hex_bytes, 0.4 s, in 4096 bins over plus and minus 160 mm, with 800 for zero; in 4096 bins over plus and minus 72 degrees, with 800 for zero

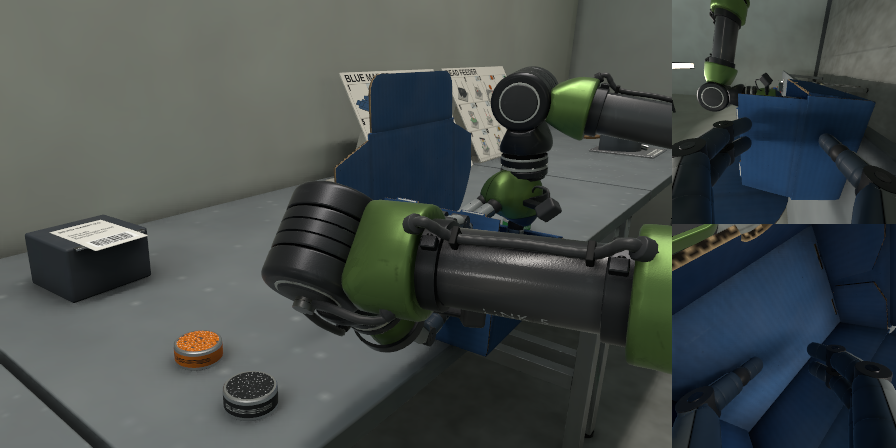R 181 282 698, -52 83 -20, -77 -56 -32, 48, tips 0 -32 145, 12 33 146, -12 33 147. L 121 220 547, 58 7 81, -4 100 -5, 73, tips 0 47 146, 12 -43 147, -12 -43 147. Base. Camera 317, 0 30 95, 100 -1 0

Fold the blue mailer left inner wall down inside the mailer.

80080080080080080057D8008008008008008008008008008088188A56508057FE7168007BD7FA80083A7F980083A7FB800800800
